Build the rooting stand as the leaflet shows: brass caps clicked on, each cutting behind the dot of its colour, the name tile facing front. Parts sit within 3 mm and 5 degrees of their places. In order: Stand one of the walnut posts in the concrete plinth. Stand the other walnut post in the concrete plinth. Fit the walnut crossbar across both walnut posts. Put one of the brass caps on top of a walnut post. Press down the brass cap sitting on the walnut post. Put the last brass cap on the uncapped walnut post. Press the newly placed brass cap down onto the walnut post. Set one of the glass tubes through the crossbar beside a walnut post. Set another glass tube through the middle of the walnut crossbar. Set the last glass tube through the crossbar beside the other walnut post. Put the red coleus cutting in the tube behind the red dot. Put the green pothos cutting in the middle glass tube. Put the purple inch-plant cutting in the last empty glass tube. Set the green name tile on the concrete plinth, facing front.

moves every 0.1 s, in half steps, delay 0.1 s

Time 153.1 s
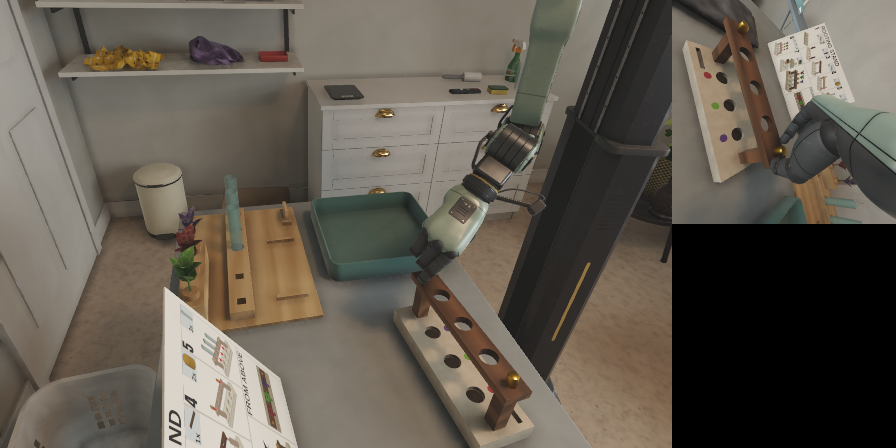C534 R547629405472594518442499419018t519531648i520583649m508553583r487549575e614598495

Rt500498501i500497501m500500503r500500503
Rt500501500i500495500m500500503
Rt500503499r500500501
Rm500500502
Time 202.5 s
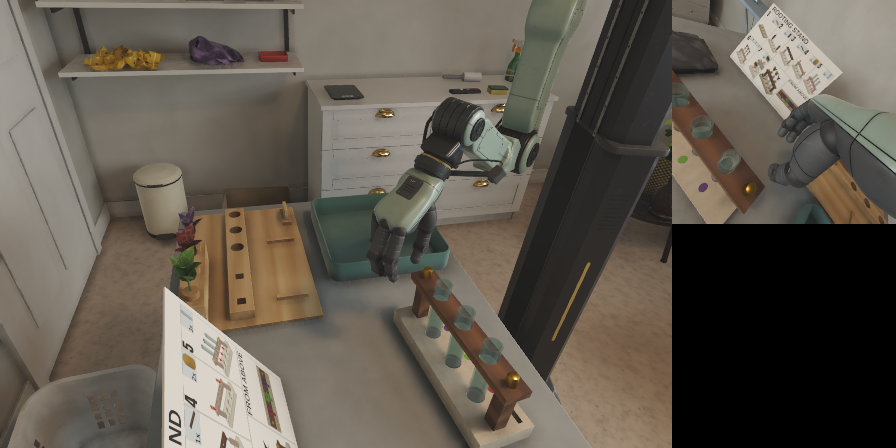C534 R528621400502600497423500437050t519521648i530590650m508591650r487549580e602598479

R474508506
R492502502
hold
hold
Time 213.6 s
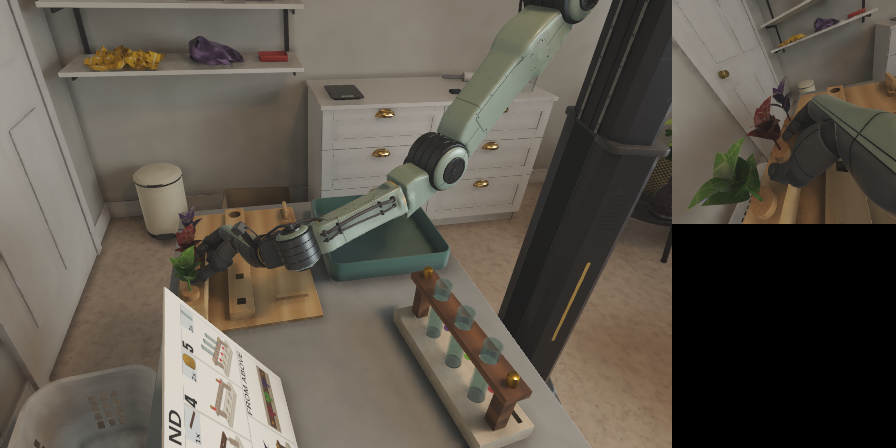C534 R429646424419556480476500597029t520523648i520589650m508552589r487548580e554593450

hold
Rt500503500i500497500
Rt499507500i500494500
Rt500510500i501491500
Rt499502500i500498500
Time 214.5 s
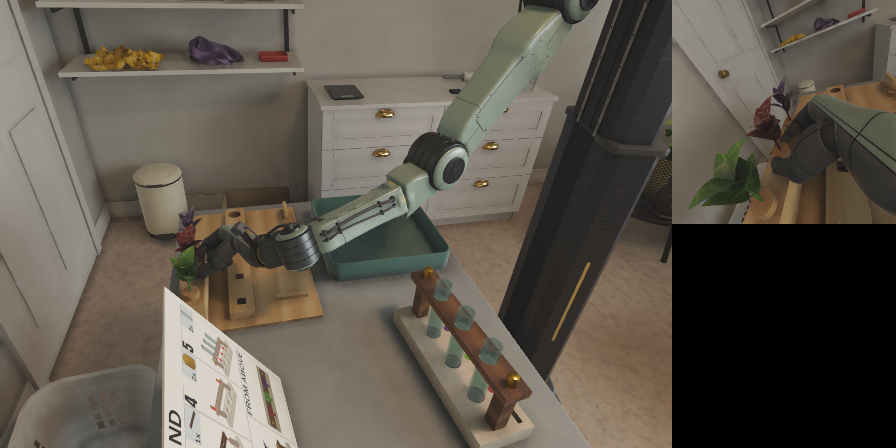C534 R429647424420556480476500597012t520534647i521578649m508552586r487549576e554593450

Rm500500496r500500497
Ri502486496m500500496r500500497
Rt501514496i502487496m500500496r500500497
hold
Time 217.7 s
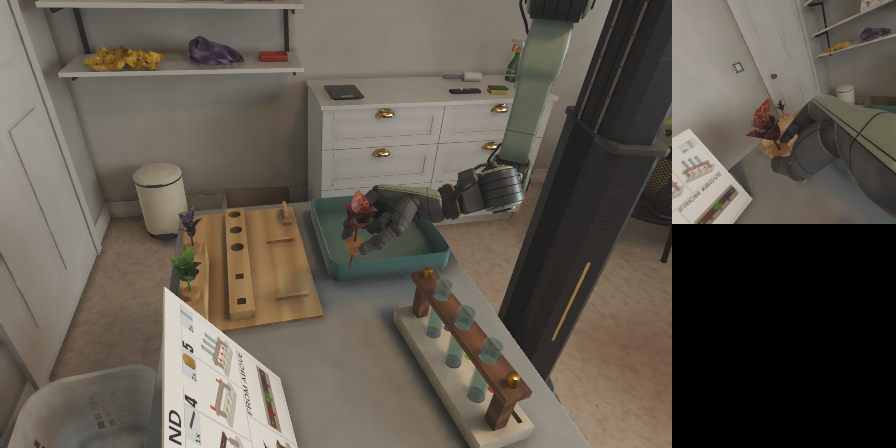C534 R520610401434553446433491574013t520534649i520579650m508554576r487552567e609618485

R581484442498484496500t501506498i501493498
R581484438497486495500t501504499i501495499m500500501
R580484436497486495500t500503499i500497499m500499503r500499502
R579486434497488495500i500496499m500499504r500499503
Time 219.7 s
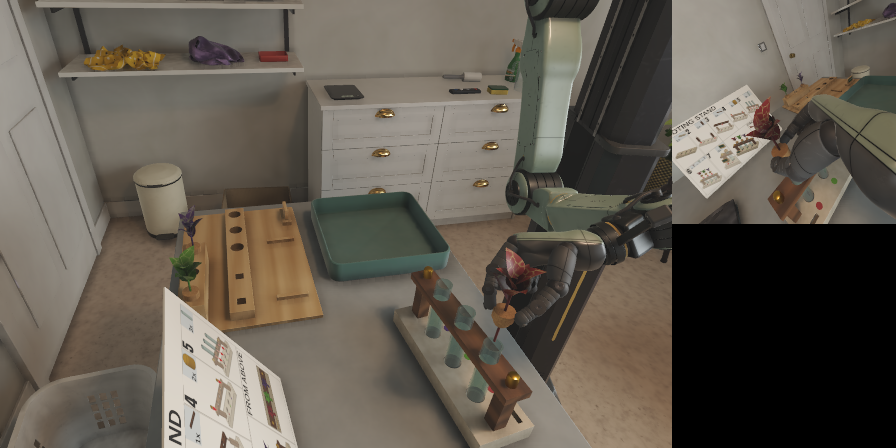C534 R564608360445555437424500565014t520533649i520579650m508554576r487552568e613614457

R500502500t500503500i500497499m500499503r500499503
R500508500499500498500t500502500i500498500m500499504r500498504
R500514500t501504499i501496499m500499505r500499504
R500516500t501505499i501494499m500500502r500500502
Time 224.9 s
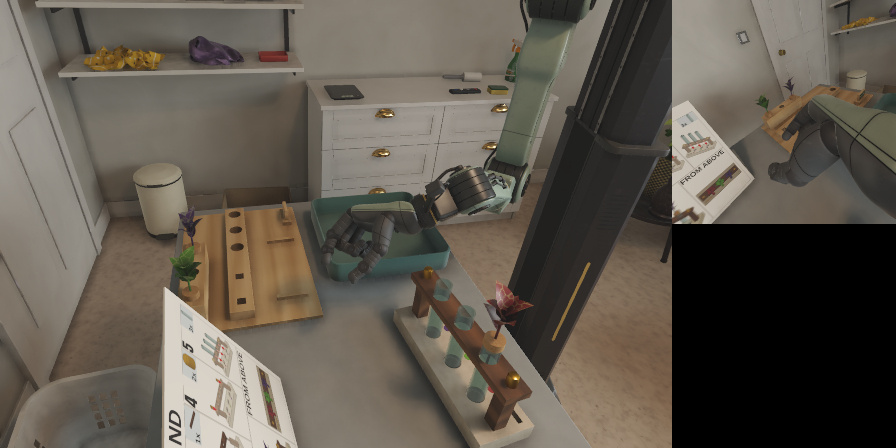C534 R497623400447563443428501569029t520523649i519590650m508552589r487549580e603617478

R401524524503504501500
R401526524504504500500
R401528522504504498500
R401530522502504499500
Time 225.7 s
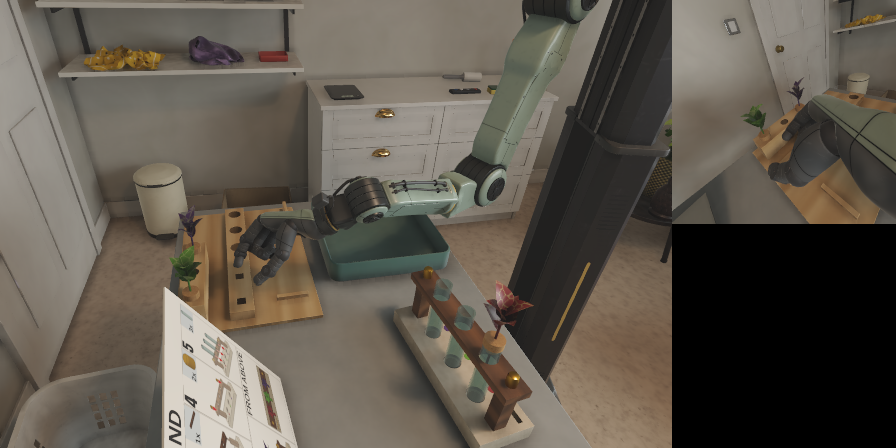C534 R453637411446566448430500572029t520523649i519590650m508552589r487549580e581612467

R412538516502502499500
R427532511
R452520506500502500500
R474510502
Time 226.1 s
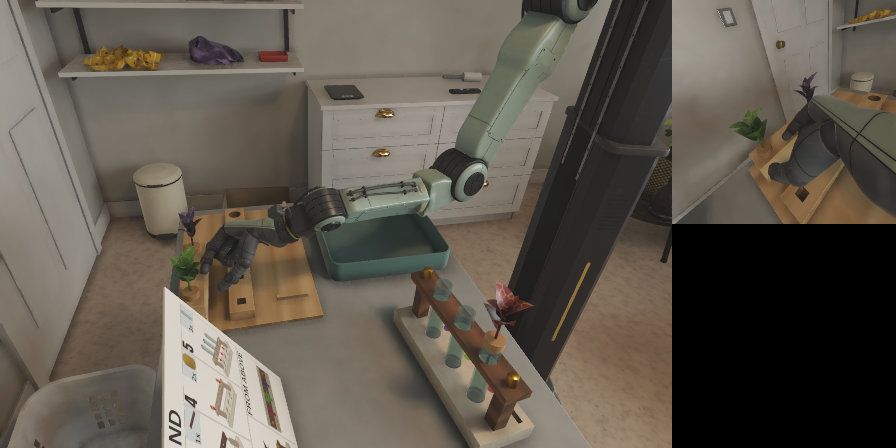C534 R440643413446567448431500572029t520523649i519590650m508552589r487549580e570607464

R490504498
hold
hold
R500500500
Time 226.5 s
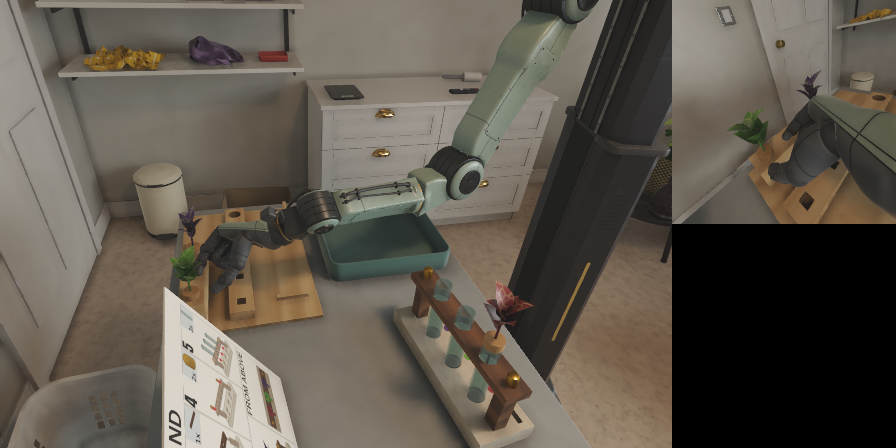C534 R439644413446567449431500572029t520523649i519590650m508552589r487549580e568607464

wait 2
R494504492
R486506485502500499500
R478508478
R474510475
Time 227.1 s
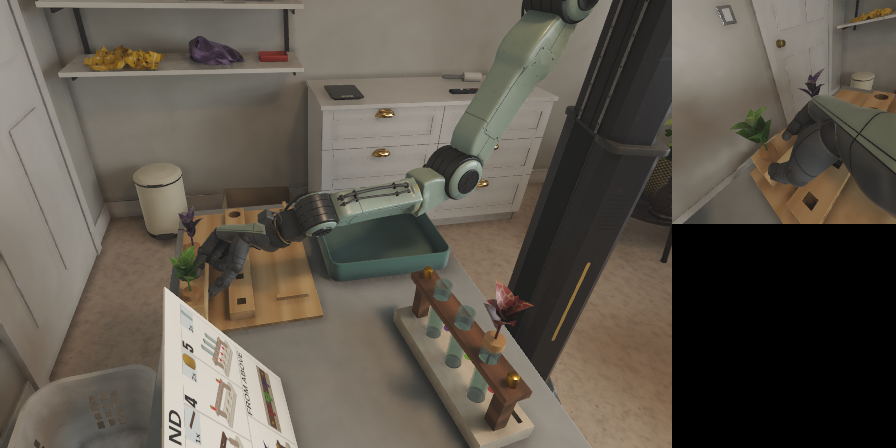C534 R436645410446567449431500572029t520523649i519590650m508552589r487549580e565604461

R479506479
R487502487
hold
R499500498
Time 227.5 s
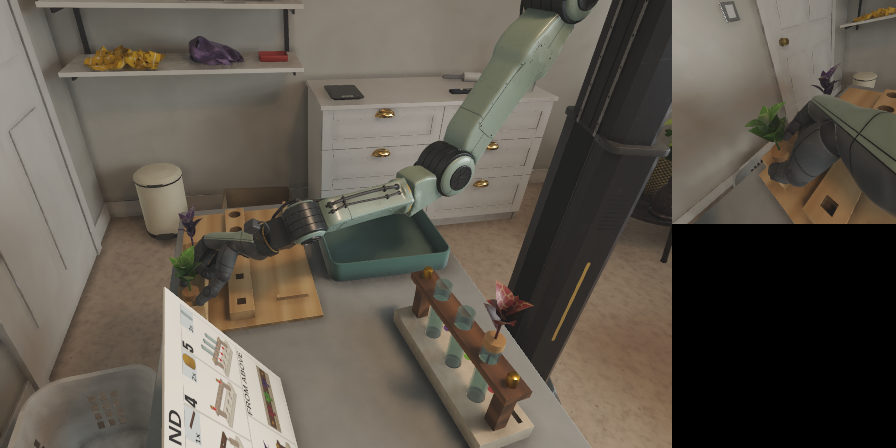C534 R433646407446567449431500572029t520523649i519590650m508552589r487549580e561601458

hold
hold
hold
Rt500503500i500495500
Rt500507500i501492500
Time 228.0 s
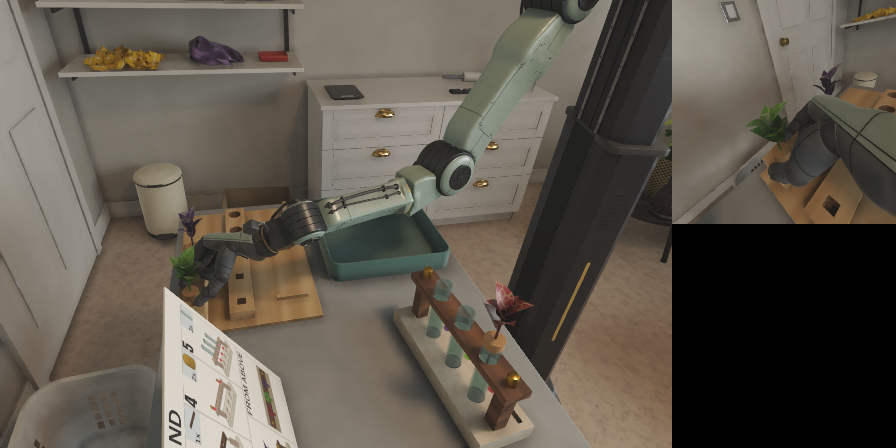C534 R433646406446567449431500572028t520523649i519590650m508552589r487549580e561601458

Rt500510500i501494500
Rt500504500i501494500
Rt500504499i500495499
R499500503t501513496i502485496m500500497r500500497
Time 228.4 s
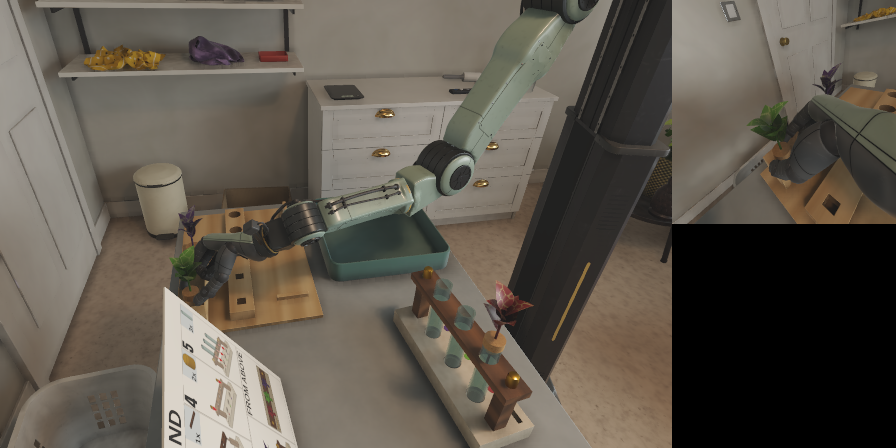C534 R433646406446567449431500572020t520528649i521582650m508552589r487549580e561601458

Rt501523494i503477493m500500496r500500496
Rt502526493i504477493
Rt502529492i503477492m500500496r500500497
Rt503530492i503479493m500500496r500500497
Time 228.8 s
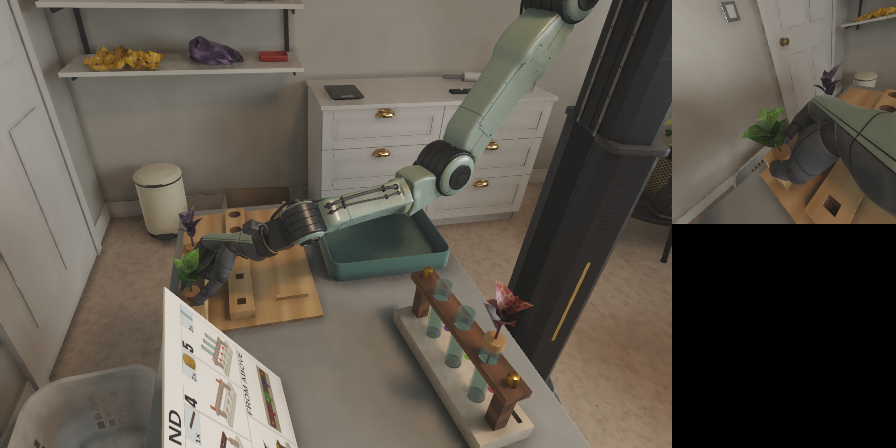C534 R432646406446567449431500572017t519527649i521575648m508552584r487549575e560601458

Rt503527493i502483495m500500496r500500497
Rt502519495i502486496m500500496r500500497
Rt500509498i501492498m500500496r500501497
Rt499501500i500498500r500501497
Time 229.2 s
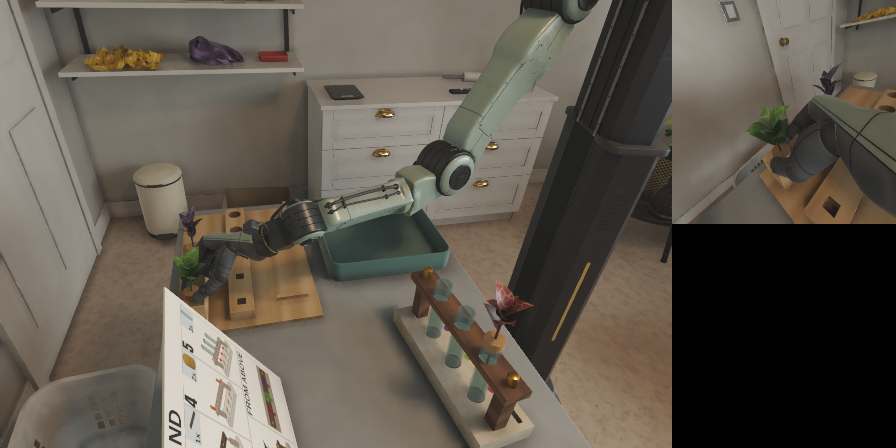C534 R432646407446567449431500572013t520532648i521577649m508552579r487549571e560601458

Ri500499500m500501497r500501497
Rt499501500i501497499m500501499r500501499
Ri501497499m500501501
R500494500t498501499i500498499m500500503r500500502
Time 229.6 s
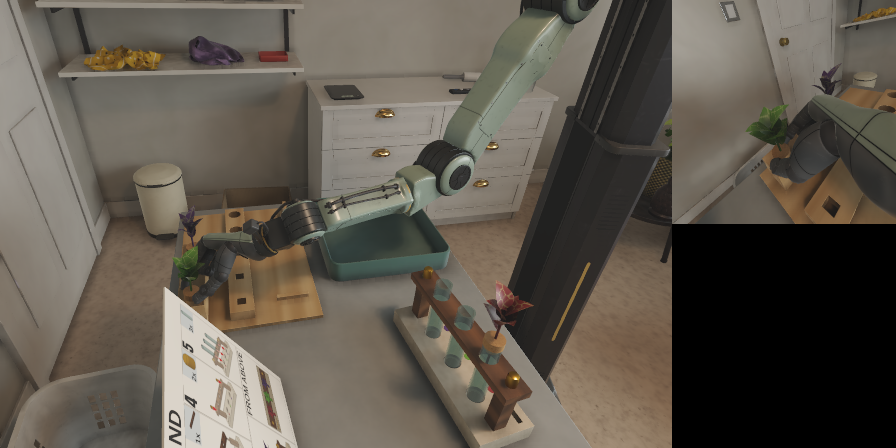C534 R432646407446567449431500572016t520530649i521577649m508553578r487550569e561601458

R500480500i500497499m500500503r500500503
R500466500t499502499
R500456500t501504499i501495499r499500500
R500452500t501507499i501494498m500500498r500500498
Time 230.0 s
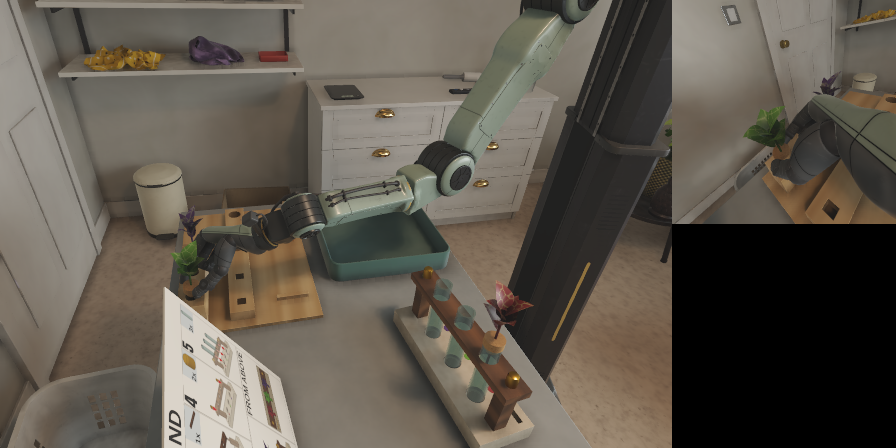C534 R433639407446567449431500572016t518530648i521577649m508553580r487550572e561601458

R500450500i501493498m500500497r500501497
R508448498r500501497
R524444495t501507499m500501498
R547444488t501508499i501492499m500501498
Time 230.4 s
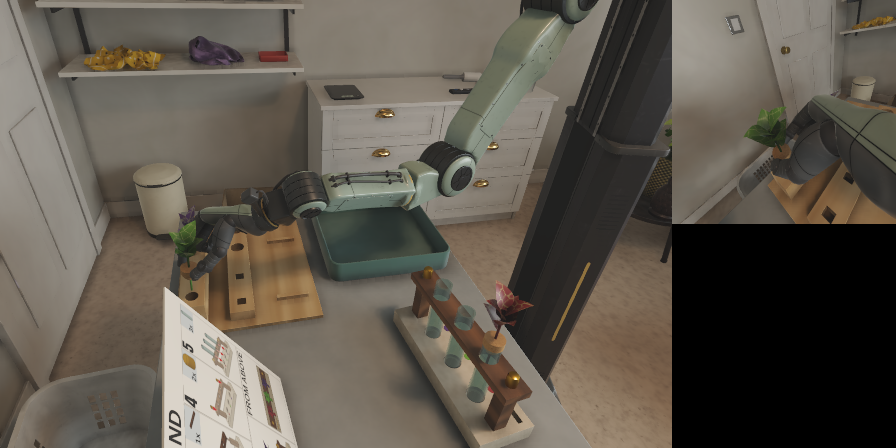C534 R436626406446567449431500572015t519530648i521576649m508554577r486551568e563602459

R572450483500498500500t501510498i501490498
R587456482t501512498i501488497r500501499
R594464478500498500500
R596470477500496500500t501513497i502487496
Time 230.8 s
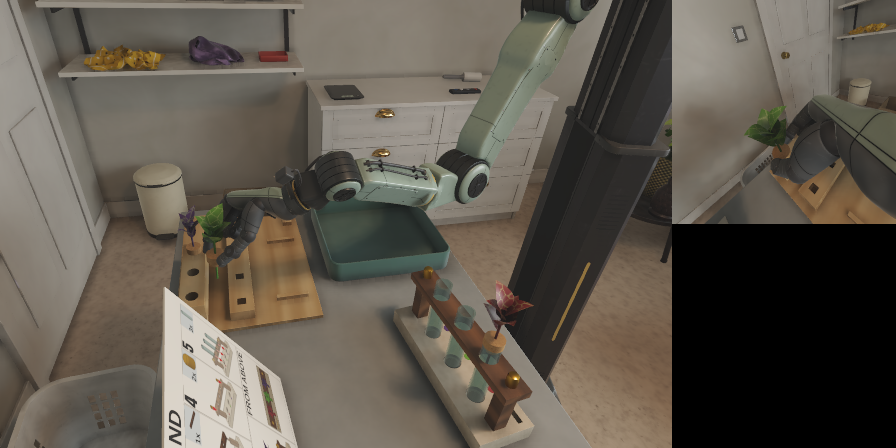C534 R453617402447567449430500572015t519531648i521576649m508554576r486552568e574608460

R596474477i502488497
R597476479t501510498i502490497
R599478478500496500500t501509499i501491498
R598480476t501508499i501492498
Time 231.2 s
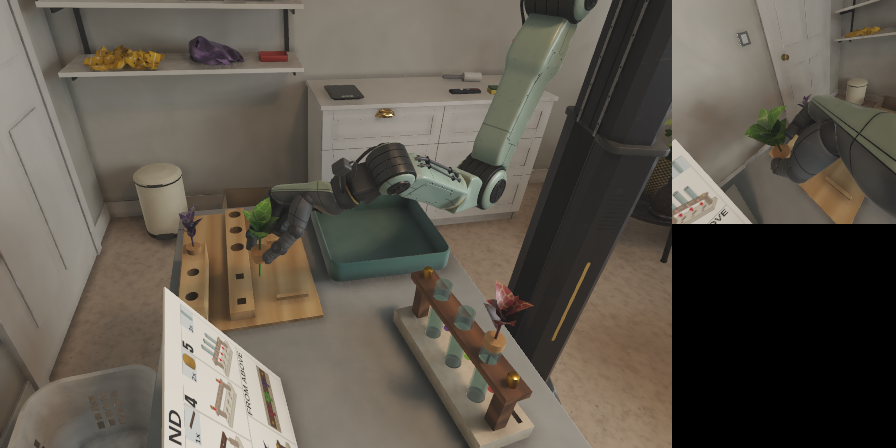C534 R478611396448567447429499570015t519531649i521576649m508554576r486552567e585612462

R596482477501496497500t501507499
R599484478t501506499i501494499
R599486478500498500500t501504499i501495499m500500501r500499501
R599486478500496500500t500503499i500496499m500499502r500499502
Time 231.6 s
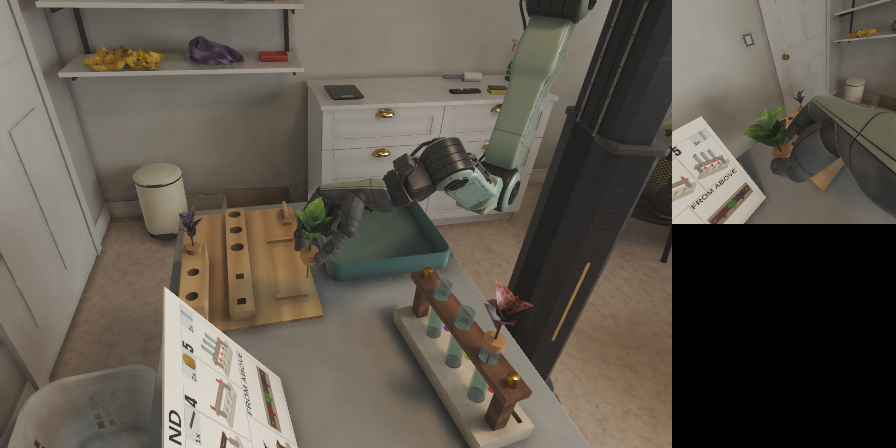C534 R497607392449567447428499569015t519531649i521577650m508554576r486552567e594614464

R599488476t500502499i500497499m500499504r500498503
R599490476502496499500i500498500m500499505r500499504
R598490476t501504499i501496499r500499503
R600492477t500507499i501493498m500500501r500500501
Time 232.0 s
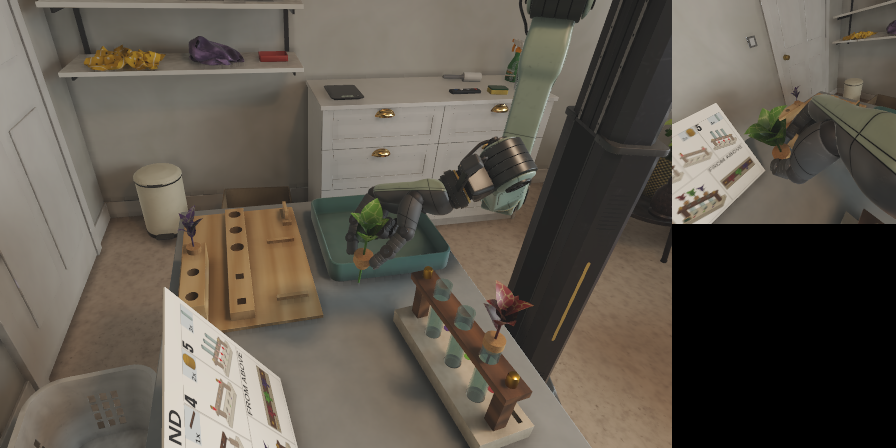C534 R522604386450568446426499567015t519530648i521577650m508553581r486550572e601616466

R600494477499498498500i501492498m500501498r500500498
R600496477500496500500t500507499i501492498m500501497r500501497
R600500477t501508499i501492498m500501497r500501497
R596504477m500500497r500501498
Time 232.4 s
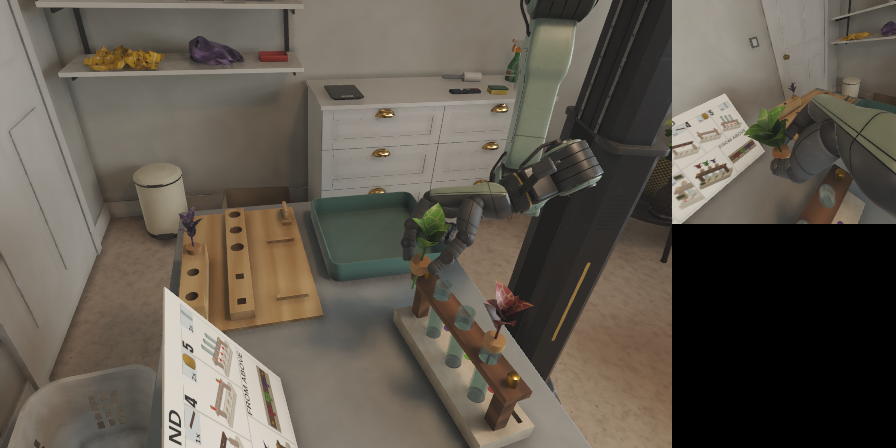C534 R542603381450567445425498566015t519530649i521576650m508554578r486551569e606616466

R590508478501496497500t501507499i501494499m500500498
R570512483t501506499
R541518489t500505499i500495499m500500501
R519516493500500500500t500504499i500496499m500500502r500499501
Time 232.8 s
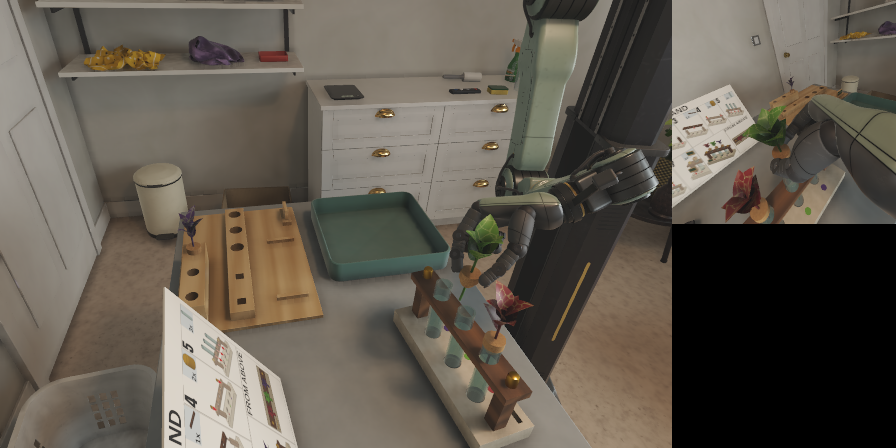C534 R557606378451568445424499565015t519530649i521576650m508554576r486551568e610616465

R506508499t500503499i500498499m500499504r500499503
Rt500502500m500499504r500499504
Ri500499500m500499505r500499504
Rt501504499i501496499r500499503
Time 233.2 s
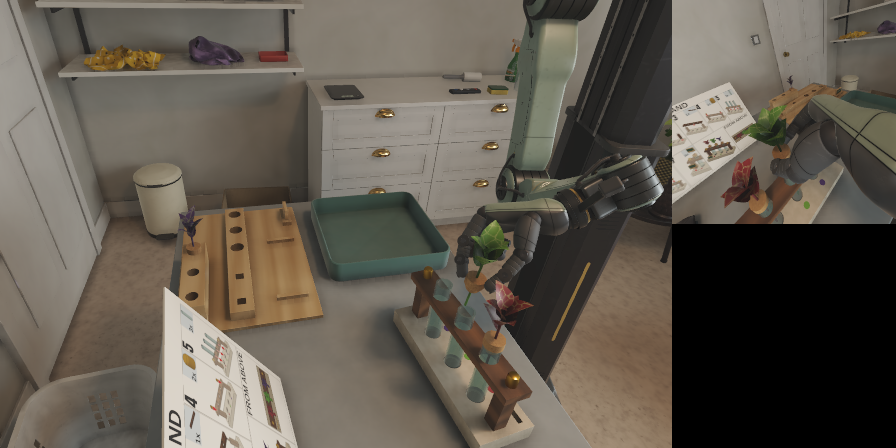C534 R558607378451568445424499565016t519530649i520578650m508552582r486550572e610616465

hold
hold
R500500500497500499500t500504500i500495499
R500502500
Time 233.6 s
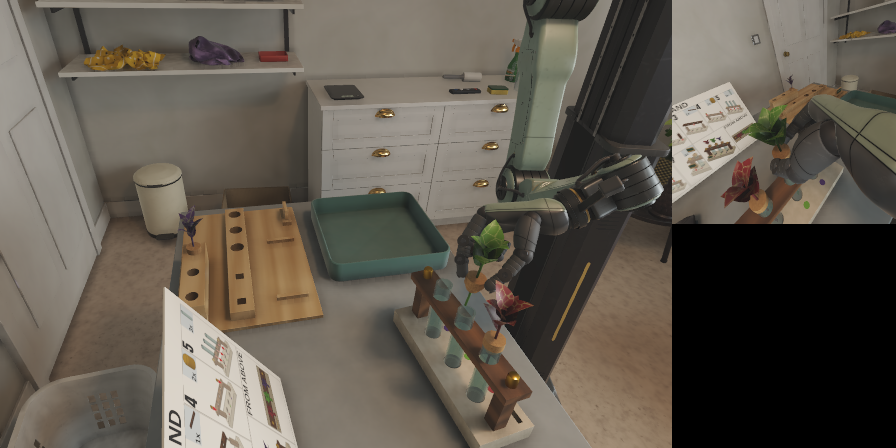C534 R558607377451567444424499565015t519530648i521577650m508552583r486549574e610616465

R500504500496500502500t500505500i500494499m500500499r500500499
R502508499494500501500i501495499
R502512499t500504499i501496499
R500518500
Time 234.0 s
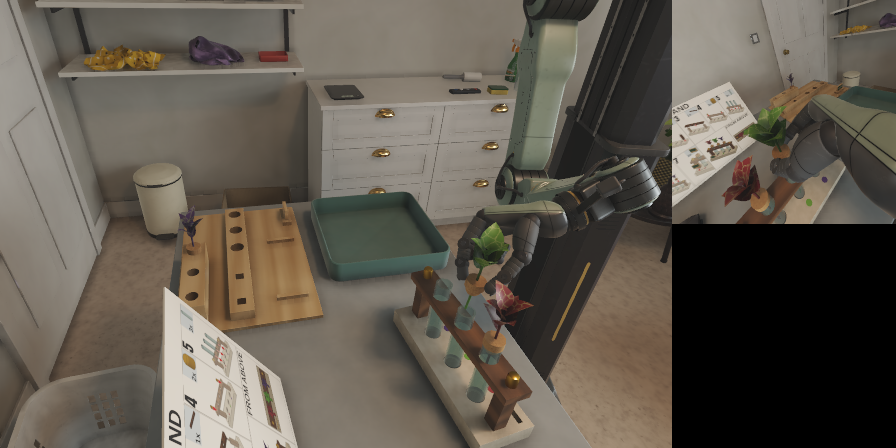C534 R558609377451565442424501565015t519530649i521577650m508552582r486549573e610616467

R500530500
R500540500i500497499
R500544500m500500501r500500501
R501544502
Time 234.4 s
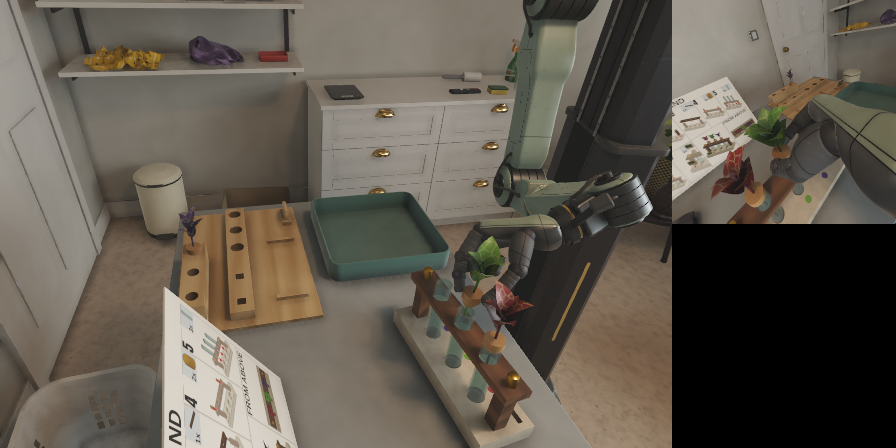C534 R558617377451566442424501565015t519530649i521577650m508552582r486549573e610617471

R501534502i500495499
R500522500
hold
R500502500
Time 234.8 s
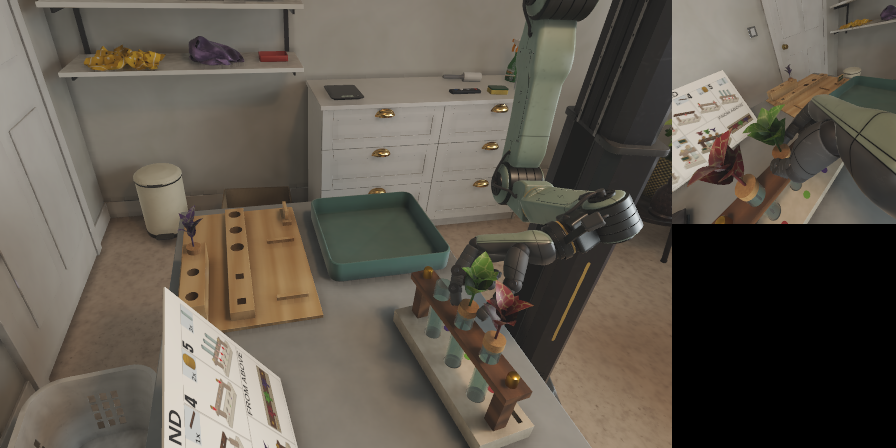C534 R558622377451565442424501565015t520530649i521577650m508552583r486549574e610617473

hold
hold
hold
Rt499502500i500498500
Rt499500500i500500501
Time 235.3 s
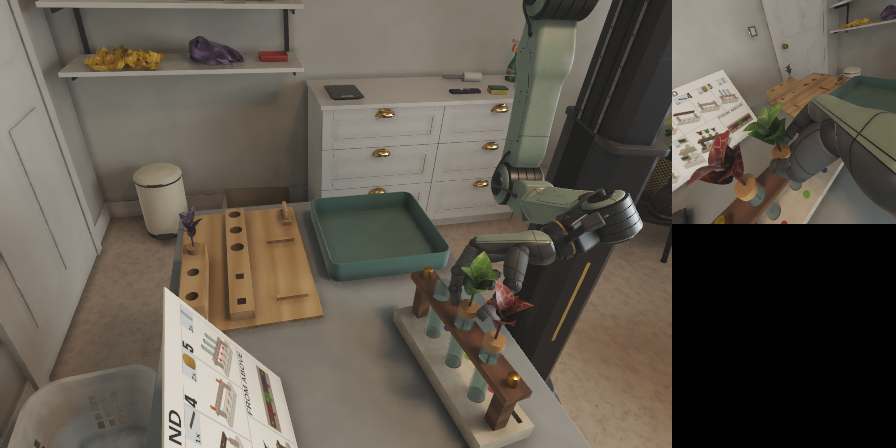C534 R558622377451566442424501565015t520530649i521577650m508552583r486549574e610617473

Rt500499500i500501500
Rt500499500
Rt500499500i500501499
Rt500498500
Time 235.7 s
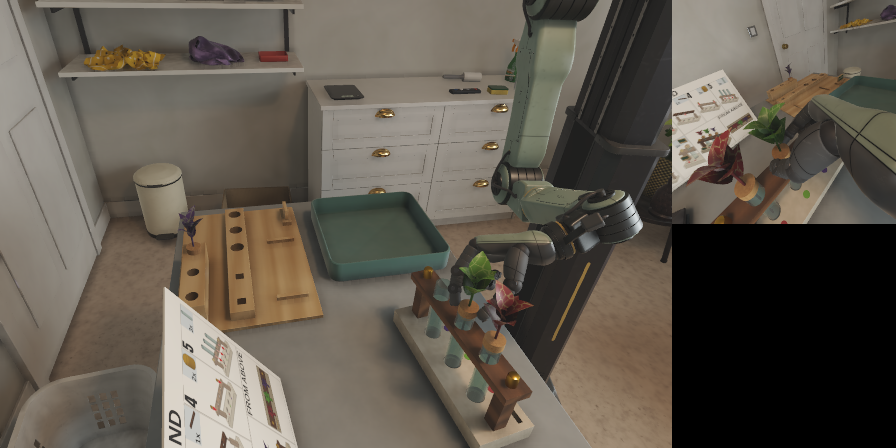C534 R558622377451566442424501565017t519529649i521579650m508552583r486549574e610617473

Rt500495500i499506500
Rt500493500i499510500m500500503r500499503
Rm500499504r500499504
Rt500497500r500499505
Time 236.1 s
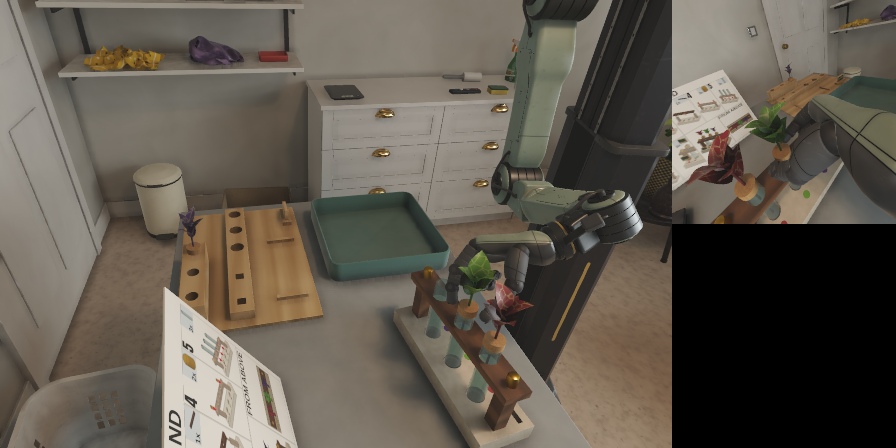C534 R558622377451566442424501565027t519523649i520587650m508552585r486548576e610617473

Ri500502500m499500504r500500503
Rr500500502
R505498506i500501500
R512494516t500501500m500501501
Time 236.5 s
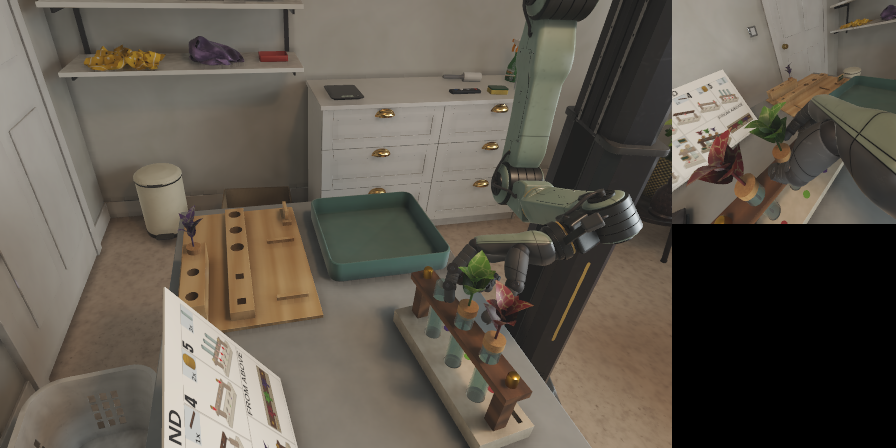C534 R558622378451566442424501565030t519522649i520589650m508552589r486548579e610617473

R521492525
R528490533
R518488536
R498488537
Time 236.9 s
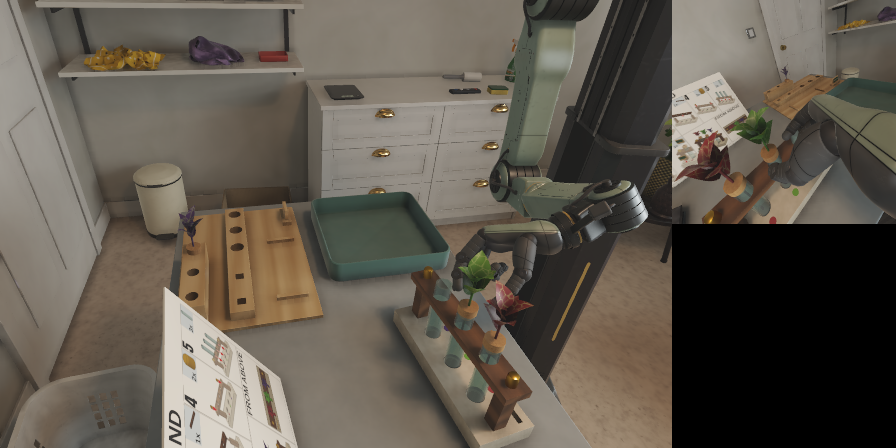C534 R563620384451565442424501565029t519523649i520590650m508552589r486548579e610618479

R468488540
R438490546499502503500
R418490551
R412492552499502503500
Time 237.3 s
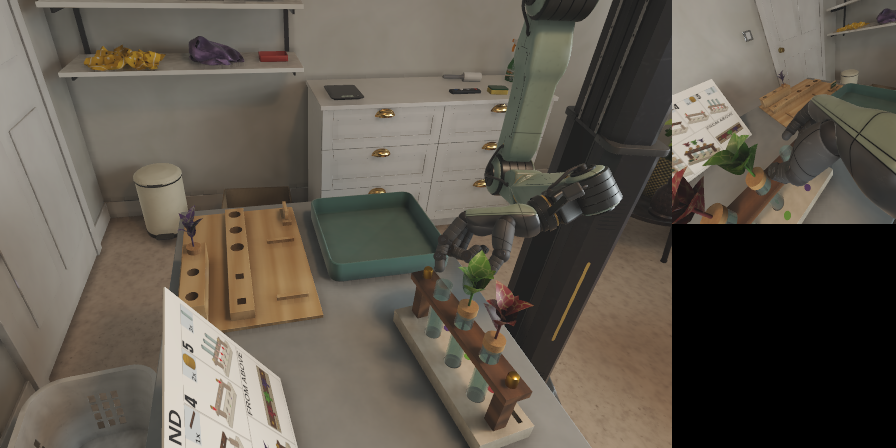C534 R551618395451565442424501566029t519523649i520590650m508552589r486548579e610618488

R413496550497504504500
R411500546
R408502545
R408504545499504503500
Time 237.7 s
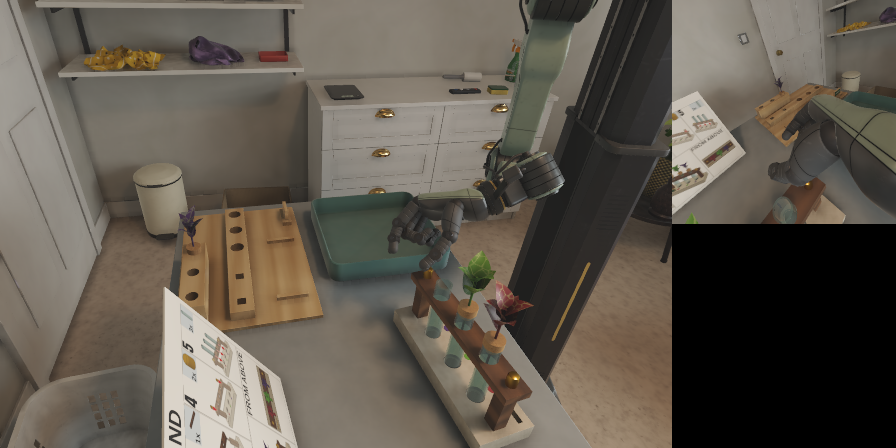C534 R531617405450564442425501566029t519523649i520590650m508552589r486548579e613618494

R408506545497504504500
R408510545498504505500
R410512544498504505500
R409514542497504504500
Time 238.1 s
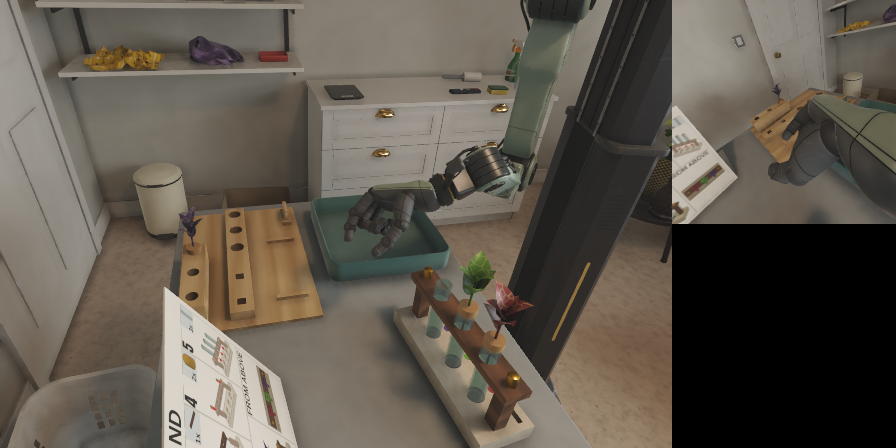C534 R509620417447562442426501568029t519523649i520590650m508552589r486548579e615618493

R407514541497504504500
R407516541499506503500
R409520541499506503500
R409520541
